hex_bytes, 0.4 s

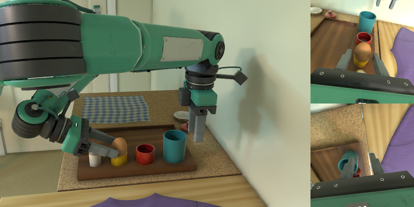R 108 339 627, 0 100 0, 18 0 -98, 39. L -99 397 645, 88 44 18, 19 1 -98, 53. Base. Camera 462, 1 39 92, 100 -3 0

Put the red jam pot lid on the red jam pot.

8BF4F0880800800800A4F8E15916C77F163381E8C0800800800
